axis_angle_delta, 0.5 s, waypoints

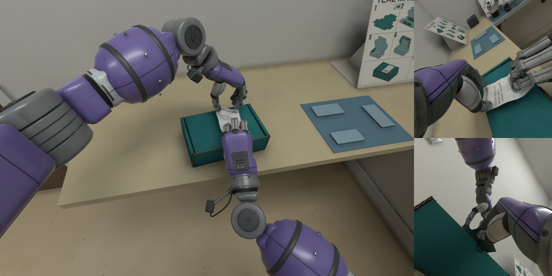R 518 -83 856, 94 -11 -32, 34 16 93, 0, tips 15 40 124, 21 51 125, 4 49 124, -13 47 121. L 598 -82 862, 0 0 -100, -23 97 0, 36, tips 15 -22 125, 21 -72 125, 4 -72 125, -12 -73 122. Base. Head -3 52. Camera 179 -4 1246, 62 -3 -78, -5 -100 0

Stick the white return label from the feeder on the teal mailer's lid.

right position: -0.1 -0.4 -0.1; rotation: -0.01 0.00 1.00 3.0; thumb: 0.1 0.5 -0.1; index: -0.1 -0.4 -0.1; middle: 0.0 -0.3 -0.1
left position: 0.0 -0.3 0.2; rotation: 0.31 0.13 0.94 5.7; gripper: 3.1; thumb: 0.0 -0.3 0.0; index: 0.0 0.3 0.0; middle: 0.0 0.1 0.0; ring: 0.0 0.5 0.0
base: 0.0 0.0 0.0
